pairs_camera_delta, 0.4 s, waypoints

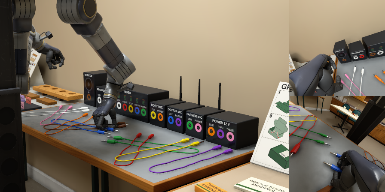R -145 149 1824, 18 98 7, -61 16 -78, 12, tips 18 28 106, 17 66 108, 6 43 74, -10 40 66, -21 39 60. L -410 -129 2105, 25 94 22, -47 32 -82, 12, tips 17 -28 106, 17 -66 108, 6 -43 74, -10 -40 66, -21 -39 60. Base. Camera 504, 0 -98 -20

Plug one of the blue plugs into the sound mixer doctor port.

R: position x=+1 y=-3 z=-2 rotation rx=-0.2 ry=+0.0 rz=+0.1 grip=+1 thumb thumb_x=+0 thumb_y=+0 thumb_z=+1 index index_x=+0 index_y=-1 index_z=+0 middle middle_x=+0 middle_y=+0 middle_z=+0 ring ring_x=+0 ring_y=+0 ring_z=+1 little little_x=+0 little_y=+0 little_z=+0 | L: position x=+0 y=+0 z=+0 rotation rx=+0.1 ry=+0.0 rz=+0.0 grip=+1 thumb thumb_x=+0 thumb_y=+0 thumb_z=+0 index index_x=+0 index_y=+0 index_z=+0 middle middle_x=+0 middle_y=+0 middle_z=+1 ring ring_x=+0 ring_y=+0 ring_z=-1 little little_x=+0 little_y=+0 little_z=-1 | base forward=+0 left=+0 turn_left=+0.0
